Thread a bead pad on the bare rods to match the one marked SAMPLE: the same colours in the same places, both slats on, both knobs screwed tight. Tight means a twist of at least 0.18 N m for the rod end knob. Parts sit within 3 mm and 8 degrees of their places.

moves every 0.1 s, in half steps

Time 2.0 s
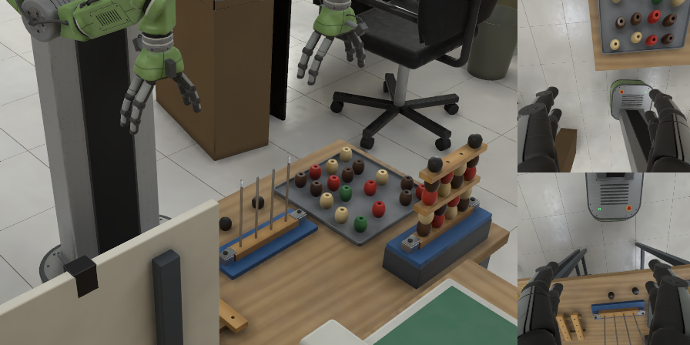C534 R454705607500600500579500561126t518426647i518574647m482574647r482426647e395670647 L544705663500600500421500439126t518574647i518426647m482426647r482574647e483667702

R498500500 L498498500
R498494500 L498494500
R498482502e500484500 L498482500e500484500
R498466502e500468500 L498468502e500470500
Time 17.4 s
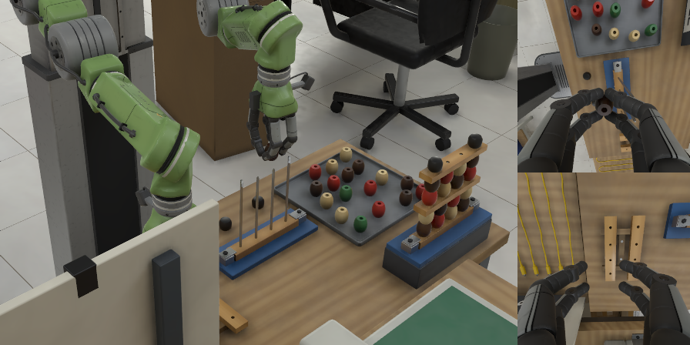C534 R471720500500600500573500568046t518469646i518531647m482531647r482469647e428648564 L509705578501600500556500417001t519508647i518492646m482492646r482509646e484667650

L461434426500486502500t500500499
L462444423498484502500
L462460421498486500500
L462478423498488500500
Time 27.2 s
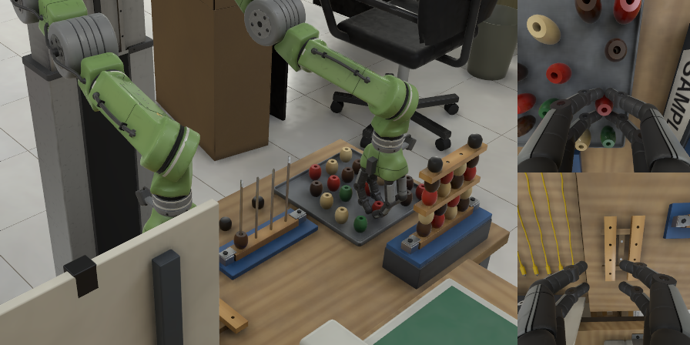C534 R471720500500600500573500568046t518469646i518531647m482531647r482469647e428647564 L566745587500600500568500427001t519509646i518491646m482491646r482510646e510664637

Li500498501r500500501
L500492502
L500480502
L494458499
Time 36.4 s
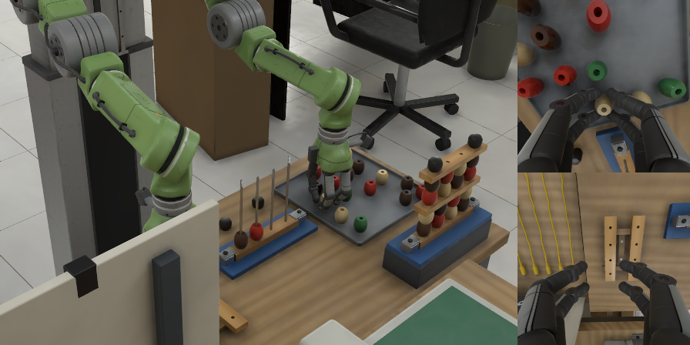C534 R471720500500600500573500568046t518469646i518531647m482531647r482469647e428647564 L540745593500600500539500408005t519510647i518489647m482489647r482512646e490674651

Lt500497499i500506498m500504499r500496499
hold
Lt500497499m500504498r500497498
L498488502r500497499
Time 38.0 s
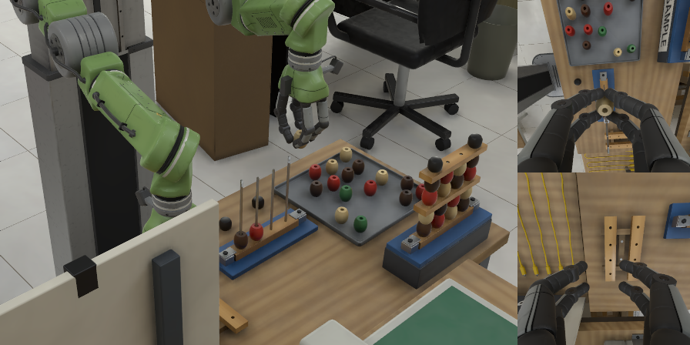C534 R471720500500600500573500568046t518469646i518531647m482531647r482469647e428647564 L522696576501600499562499422000t519508646i518493646m482491646r482511646e489657644

L440474445500486502500t500498500i500502499m500503499r500497499
L447496452500490502500
L459510464500492502500
L476514480
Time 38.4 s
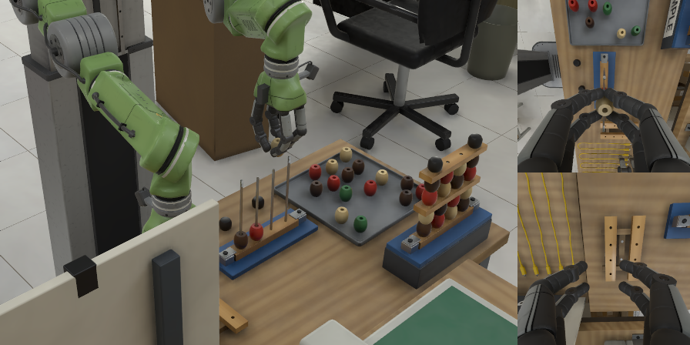C534 R471720500500600500573500568046t518469646i518531647m482531647r482469647e428647564 L512696566500600501568501426000t519508646i518493646m482491646r482511646e488653637

L488514492498498500500
Lt499500500i500501500m500501500r500498500
Lr500499500
hold
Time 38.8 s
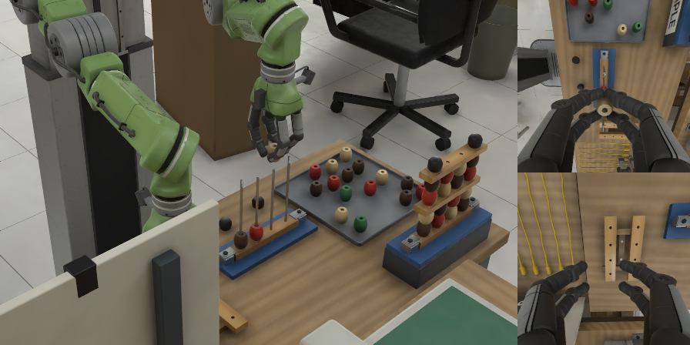C534 R471720500500600500573500568046t518469646i518531647m482531647r482469647e428647564 L511698566500600500568500426000t518508646i518493646m482490646r482511646e487654637

Lm500501500
Li500499500r500500499
L499504504t500501500m500500499
L499508506
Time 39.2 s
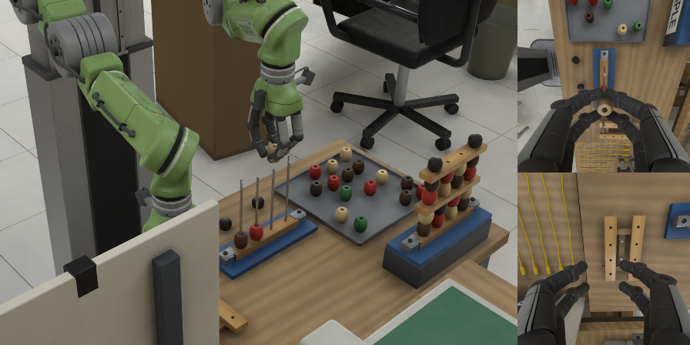C534 R471720500500600500573499568046t518469646i518531647m482531647r482469647e428647564 L511698566500600500568500427001t518509646i518492646m482490646r482512646e487655637

L499518506
L501524504t500498499i500503499m500503499r500497499
L500526502i500504499
L500528502m500504499
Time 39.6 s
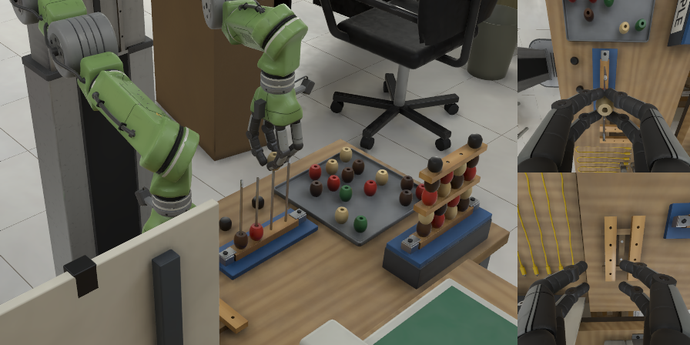C534 R471720500500600500573500568046t518469646i518531647m482531647r482469647e428647564 L511704566500600500568500426000t519508646i518494646m482491645r482510645e487657638

L500540502
L498556502
L498572502
L501580504
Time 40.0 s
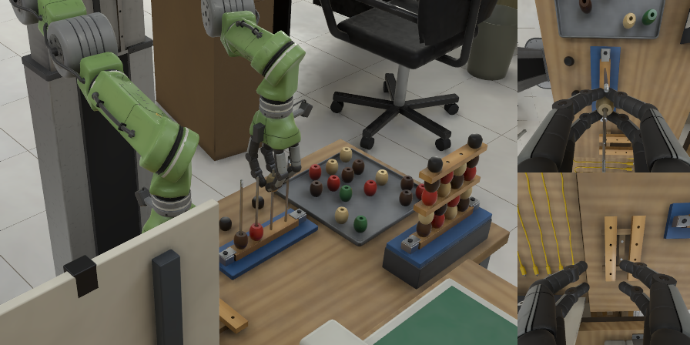C534 R471720500500600500573499568046t518469646i518531647m482531647r482469647e428647564 L511717566500600501568501426000t519508646i518494646m482492645r482510645e487662638

L500566502
L501546504
L501522504
hold
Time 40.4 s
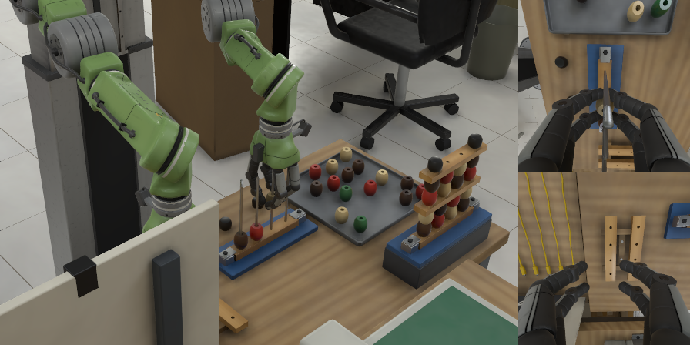C534 R471720500500600500573499568046t518469646i518531647m482531647r482469647e428647564 L511725566500600500568500426000t519508646i518494646m482492645r482510645e486665639

hold
L500500502
Lt500501500i500498500m500499500r500501500
L500498502t500507501i500492501m500493501r500505501
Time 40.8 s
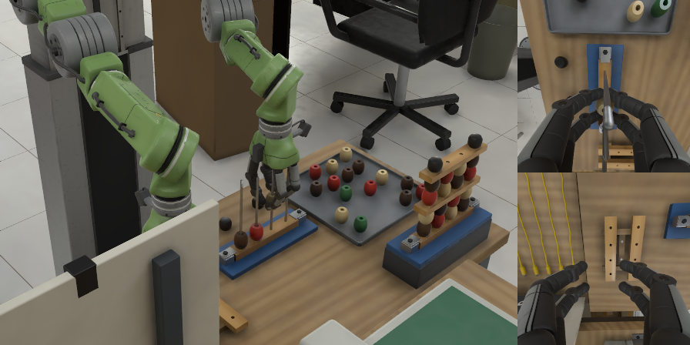C534 R471720500500600500573499568046t518469646i518531647m482531647r482469647e428647564 L511725566500600500568500426000t519509646i518493646m482491646r482511645e486665639

Lt500510501i500488501m500490501r500508501
Lt500509500i500489501m500491501r500508501
hold
Li500497500m500498500r500502500
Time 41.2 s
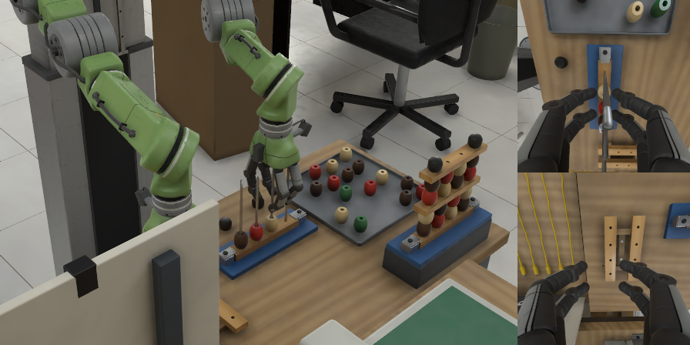C534 R471720500500600500573499568046t518469646i518531647m482531647r482469647e428647564 L511725566500600500568500426022t519519646i518481647m482481647r482519647e486665639

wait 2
L498498502
L498494502
L500484502
L501470504
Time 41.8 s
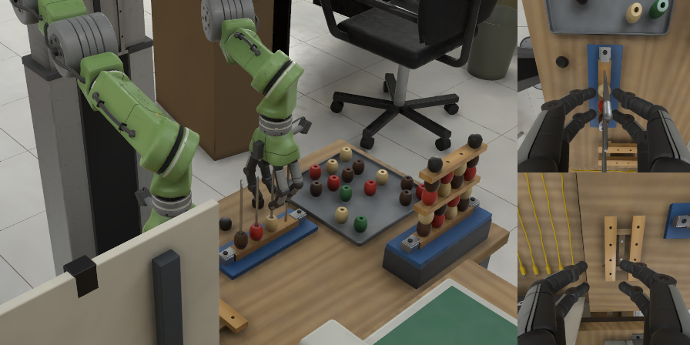C534 R471720500500600500573499568046t518469646i518531647m482531647r482469647e428647564 L511723566500600500568500426022t519519646i518481647m482481647r482519646e486665639

L499446504
L499422504
L503406508
L511404516
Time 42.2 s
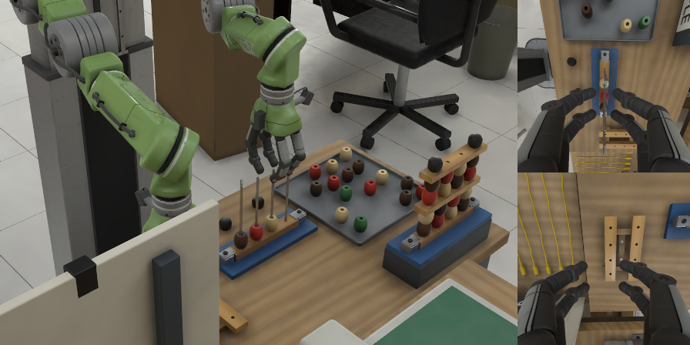C534 R471720500500600501573499568046t518469646i518531647m482531647r482469647e428647564 L512706567500600499568499427022t519519646i518481647m482481647r482519646e487660639

L528432546
L548468577502502502500
L557500592502504502500
L557522592500506500500
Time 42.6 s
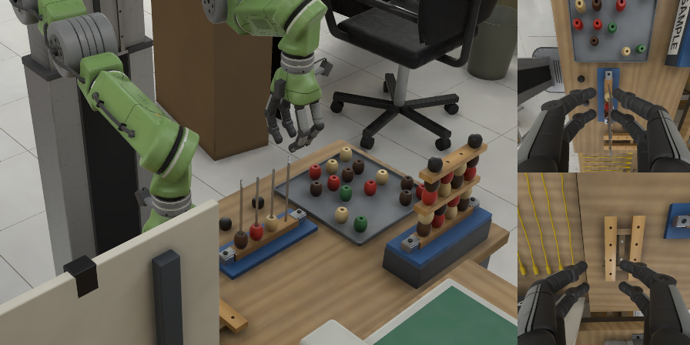C534 R471720500500600501573499568046t518469646i518531647m482531647r482469647e428647564 L521701582500600499566500425022t519519646i518481647m482481647r482519646e487658647

L549548583
L541570570502504500500
L537584559502506500500
L533588551
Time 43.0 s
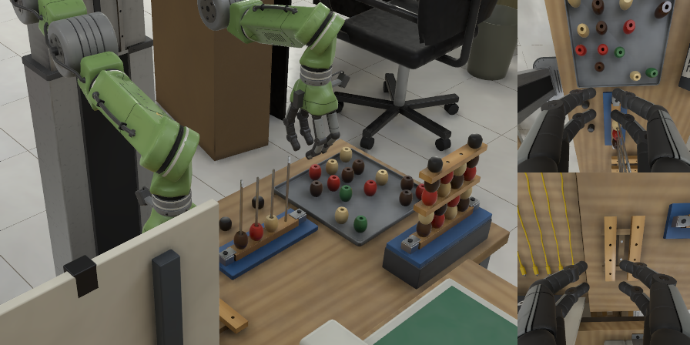C534 R471720500500600500573499568046t518469646i518531647m482531647r482469647e428647564 L531716596499600499563500423022t519519646i518481647m482481647r482519646e485666656

L528588546502504498500
L524584543500504498500
L515572530
L507558517500502498500
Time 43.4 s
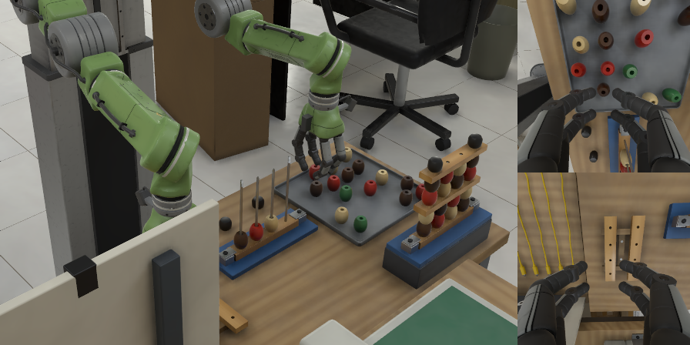C534 R471720500500600500573500568046t518469646i518531647m482531647r482469647e428647564 L535733603499600500562500421022t519519646i518481647m482481647r482519646e483671660

L501540508
L498524502
L498512502
hold
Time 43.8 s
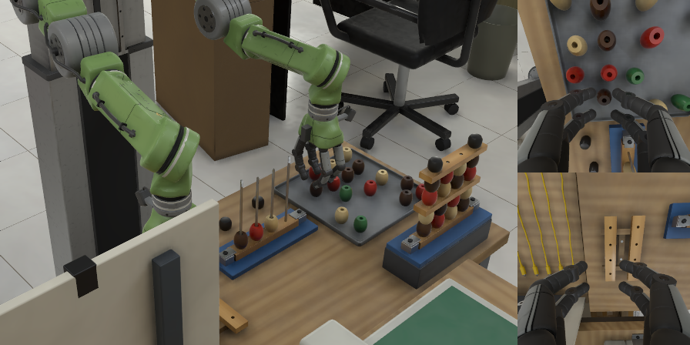C534 R471720500500600500573500568046t518469646i518531647m482531647r482469647e428647564 L535738604500600500561500421022t519519646i518481647m482481647r482519646e483673661

hold
hold
L500514500t500496500i500505500m500505500r500495500
L500528498
L498532500t500496500i500505500m500505500r500495500
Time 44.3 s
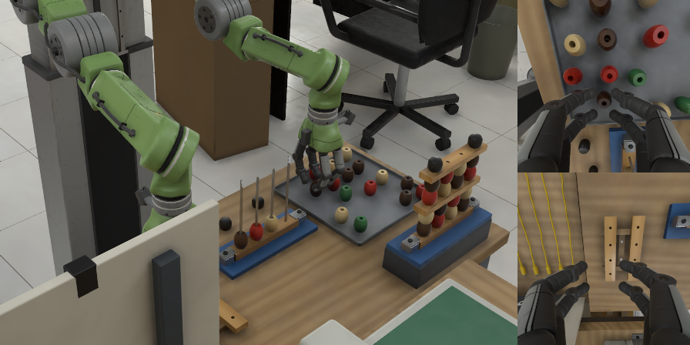C534 R471720500500600500573500568046t518469646i518531647m482531647r482469647e428647564 L535741604500600500562500421016t519516646i518484647m482484647r482516647e483673660

L498524500t500496500i500505500m500505500r500495500
L498514502t500496500i500505500m500505500r500495500
Lt500496500
Lt500499500i500504499m500503499r500497499
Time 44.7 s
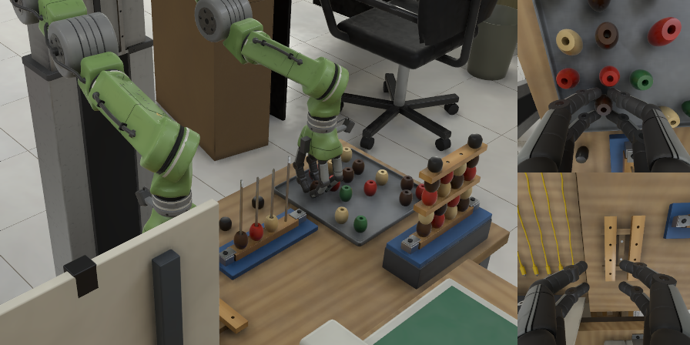C534 R471720500500600500573500568046t518469646i518531647m482531647r482469647e428647564 L535745604500600500562500421006t519512646i518489647m482490647r482511647e483674660

Lt500498499i500505498m500505498r500495498
Lt500498499i500505498
L500496500
L500486500
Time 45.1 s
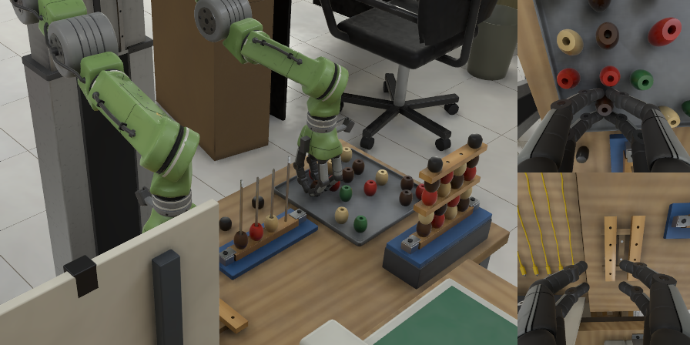C534 R471720500500600500573500568046t518469646i518531647m482531647r482469647e428647564 L535745604500600500562500421001t519510645i518493645m482493645r482508645e483674660

L498470500
L496442499
L493420493500498500500
L486408476
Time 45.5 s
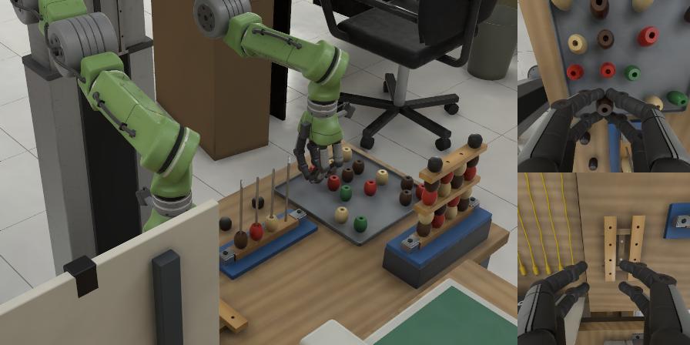C534 R471720500500600500573500568046t518469646i518531647m482531647r482469647e428647564 L535734603500600499562499422001t519510645i518493645m482493645r482508645e483672661

L477404459500496500500
L473404450
L470404444502494502500
L470406444502494502500
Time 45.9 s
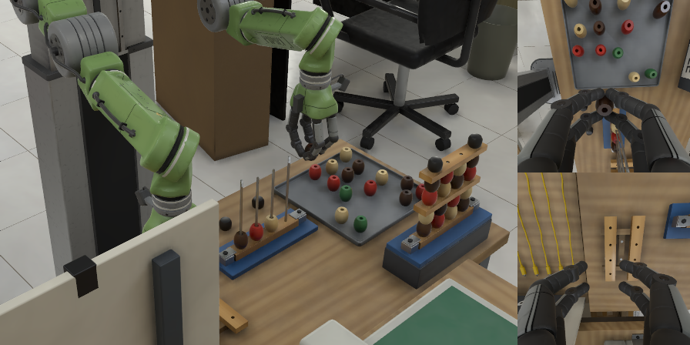C534 R471720500500600500573500568046t518469646i518531647m482531647r482469647e428647564 L529713593501600500564499423001t519510645i518493645m482493645r482508645e485665655

L468408445500494502500
L465418441
L465432437500496502500
L467464441
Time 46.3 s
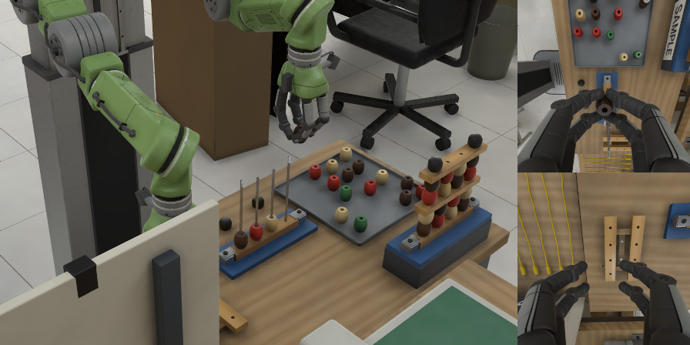C534 R471720500500600500573500568046t518469646i518531647m482531647r482469647e428647564 L522696580500600500567500426001t519510645i518493645m482493645r482508645e488655646

L473494452500496500500
L483512471
L492516487
hold
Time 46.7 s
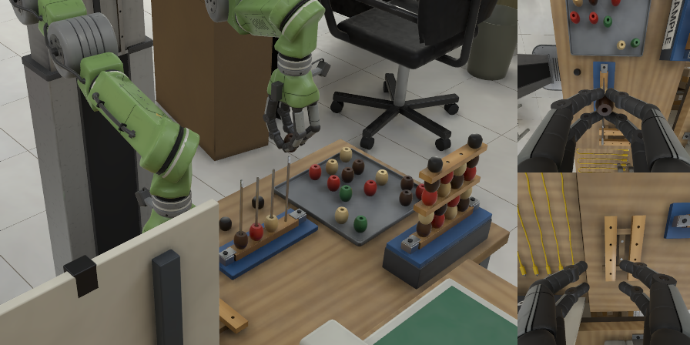C534 R471720500500600500573499568046t518469646i518531647m482531647r482469647e428647564 L518697572500600501568500427001t519510645i518493645m482493645r482508645e488655641

L499502504498500500500
hold
hold
L498502502
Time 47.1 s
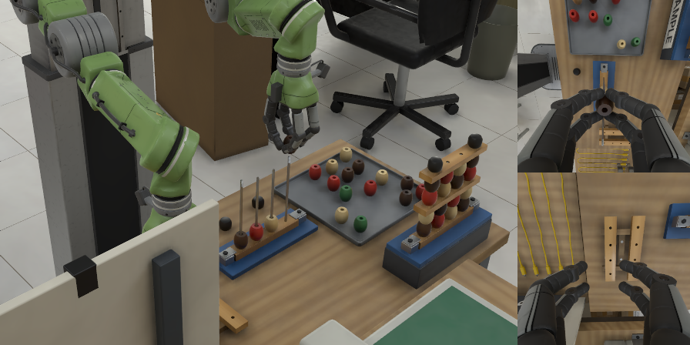C534 R471720500500600500573500568046t518469646i518531647m482531647r482469647e428647564 L518698572500600500568500427001t519510645i518493645m482493645r482508645e488655641

L498506502
L498512502
L500518502
L501524504
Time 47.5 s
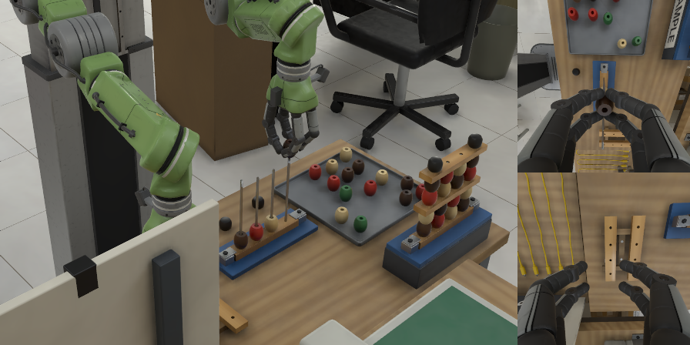C534 R471720500500600500573499568046t518469646i518531647m482531647r482469647e428647564 L518701572500600500568500427001t519510645i518493645m482493645r482508645e488656641

L499532504
L498552502
L500568502
L500576502
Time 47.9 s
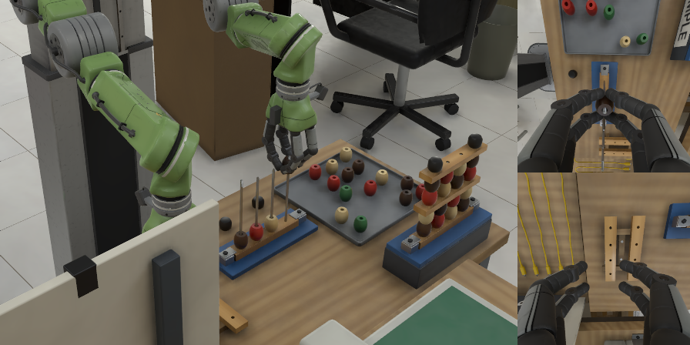C534 R471720500500600500573500568046t518469646i518531647m482531647r482469647e428647564 L518711572500600500568500427001t519510645i518493645m482493645r482508645e488661642

L498578502
L498562502
L499540504
L500518502
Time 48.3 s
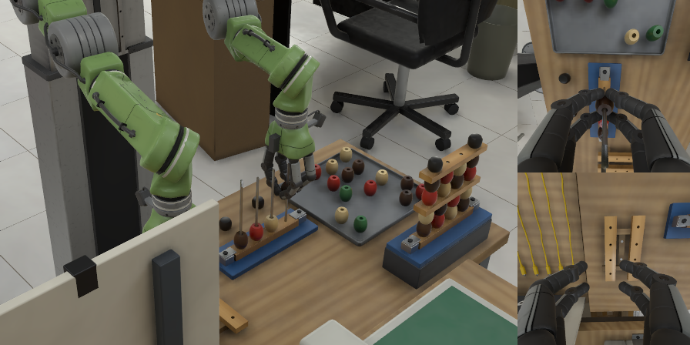C534 R471720500500600500573500568046t518469646i518531647m482531647r482469647e428647564 L518725573500600501568500427001t519510645i518493645m482493645r482508645e487665643

hold
L498500502
hold
hold
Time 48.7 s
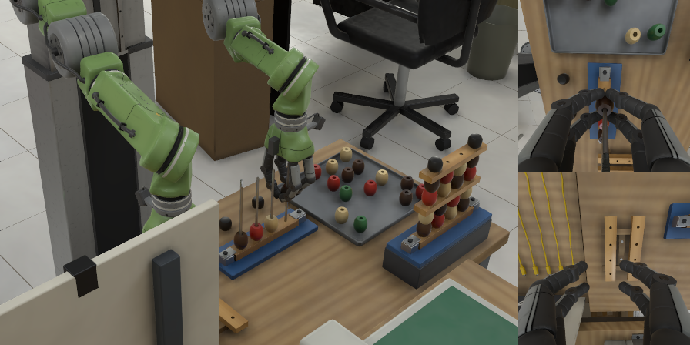C534 R471720500500600500573500568046t518469646i518531647m482531647r482469647e428647564 L518726572500600500568500427001t519510645i518493645m482493645r482508645e487666643

L500498502
Lt499500500i500501500m500501500r500499500
Lt500504501i500495501m500495501r500504501
Lt500508501i500490501m500490501r500509501
Lt500508501i500489501m500489501r500510501
Lr500508500
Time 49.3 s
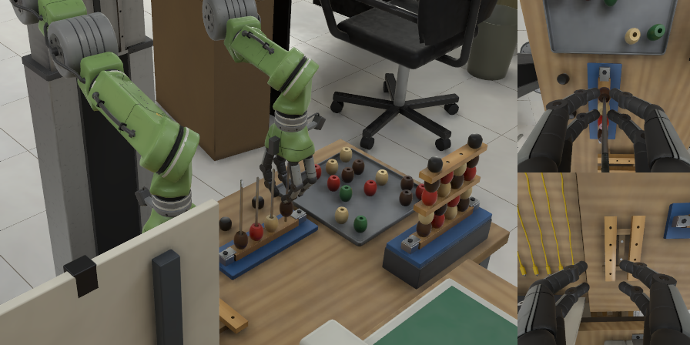C534 R471720500500600500573500568046t518469646i518531647m482531647r482469647e428647564 L518726572500600500568500427016t518517647i518485646m482485646r482515647e487666643

Lr500504500
Lt500501500
hold
L498498502
L498496502
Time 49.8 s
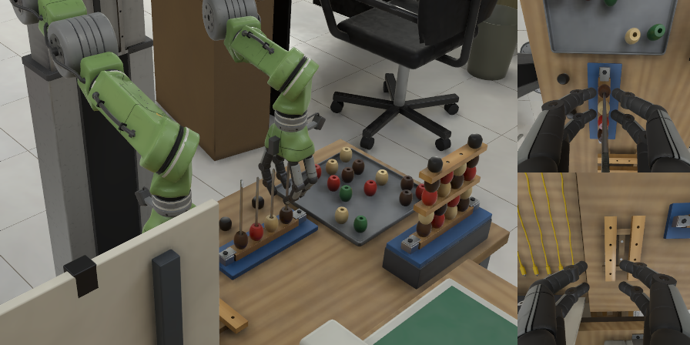C534 R471720500500600500573500568046t518469646i518531647m482531647r482469647e428647564 L518725572500600500568500427022t518519647i518481647m482481647r482519646e487666644

L500490502
L500480502
L498460502
L498434502
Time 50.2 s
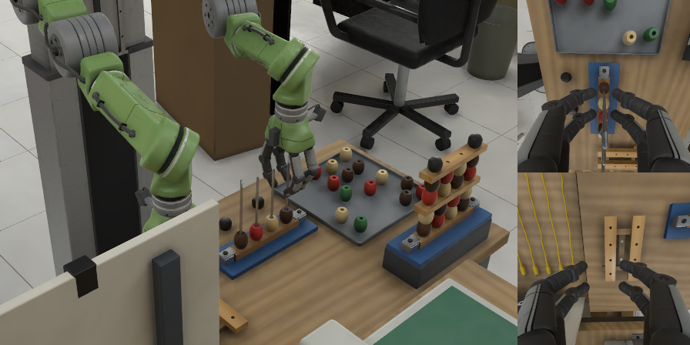C534 R471720500500600500573499568046t518469646i518531647m482531647r482469647e428647564 L518719572500600500568500427022t518519647i518481647m482481647r482519646e487664643

L501414504
L505400503
L524420510500498502500
L558464518500494502500
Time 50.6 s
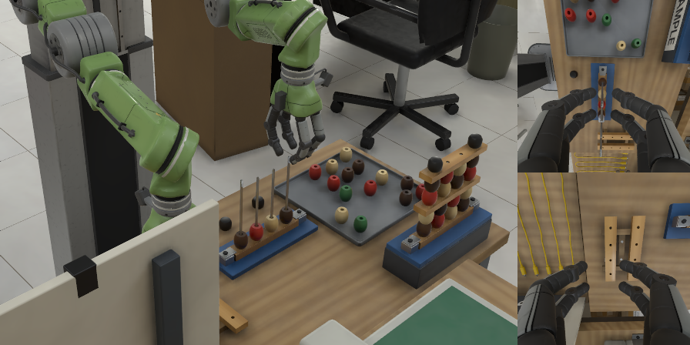C534 R471720500500600500573499568046t518469646i518531647m482531647r482469647e428647564 L522702574500600499569499428022t518519647i518481647m482481647r482519646e489658642

L577516525502490502500
L575556523502488500500
L565580521500488498500
L558588518500488498500
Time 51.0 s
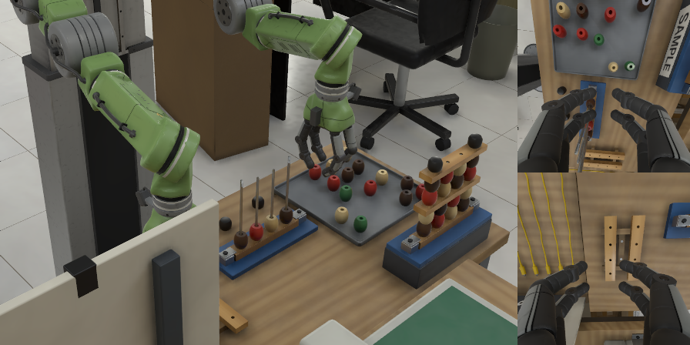C534 R471720500500600500573500568046t518469646i518531647m482531647r482469647e428647564 L537715578499600500575501434022t518519647i518481647m482481647r482519646e494661641

L552588517500490498500
L547584516498490498500
L535576514498492498500
L522566510499494496500
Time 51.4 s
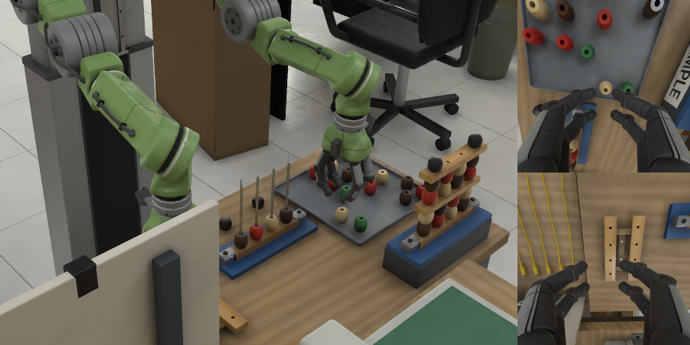C534 R471720500500600500573500568046t518469646i518531647m482531647r482469647e428647564 L546732581499600500579501439022t518519647i518481647m482481647r482519646e498665641

L511550506
L503532504
L498516502
L498506500
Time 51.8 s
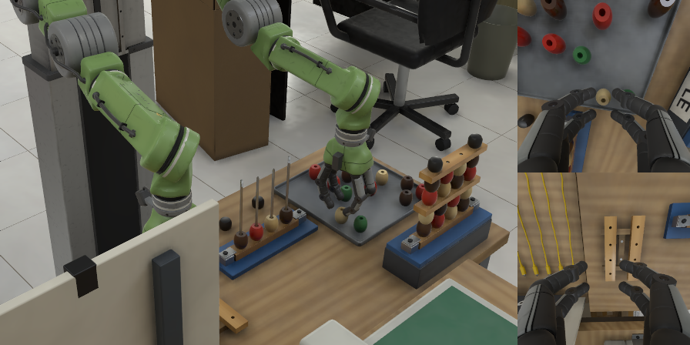C534 R471720500500600500573500568046t518469646i518531647m482531647r482469647e428647564 L547738581500600500580500440022t518519647i518481647m482481647r482519647e499667641

hold
hold
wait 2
L498514502t500497500i500503500m500503500r500497500
L496528501t500495500i500506500m500505500r500495500
